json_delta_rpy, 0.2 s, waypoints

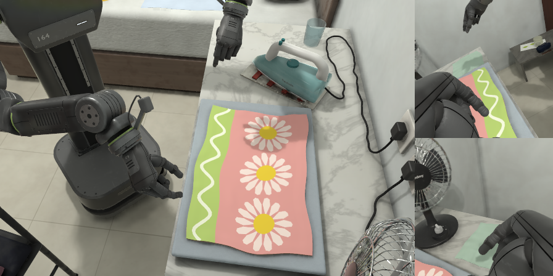R 752 -31 992, 40 60 -69, 80 -59 -5, 17, tips 13 18 104, 13 60 106, 5 36 63, -8 34 56, -18 33 50. L 496 269 990, -14 -24 -96, -75 66 -6, 17, tips 13 -18 104, 13 -60 106, 5 -36 63, -8 -34 56, -18 -33 50. Camera 1042 -182 1555, -48 37 -79, 61 79 0

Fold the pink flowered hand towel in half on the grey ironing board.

{"right": {"position": {"x": 9.0, "y": 6.5, "z": -6.1}, "rotation": {"roll": -2.1, "pitch": -0.9, "yaw": -2.0}, "thumb": {"thumb_x": 0.1, "thumb_y": 0.0, "thumb_z": 0.0}, "index": {"index_x": -0.2, "index_y": 0.2, "index_z": 0.0}, "middle": {"middle_x": 0.0, "middle_y": 0.0, "middle_z": 0.1}, "ring": {"ring_x": 0.0, "ring_y": 0.1, "ring_z": 0.4}, "little": {"little_x": 0.6, "little_y": 0.0, "little_z": 0.5}}, "left": {"position": {"x": -0.3, "y": -2.5, "z": -5.1}, "rotation": {"roll": 2.2, "pitch": 1.6, "yaw": -7.0}, "thumb": {"thumb_x": 0.1, "thumb_y": -0.1, "thumb_z": 0.0}, "index": {"index_x": -0.2, "index_y": -0.2, "index_z": 0.0}, "middle": {"middle_x": 0.0, "middle_y": 0.0, "middle_z": 0.1}, "ring": {"ring_x": -0.1, "ring_y": 0.5, "ring_z": 0.1}, "little": {"little_x": -0.3, "little_y": 0.0, "little_z": 0.1}}}
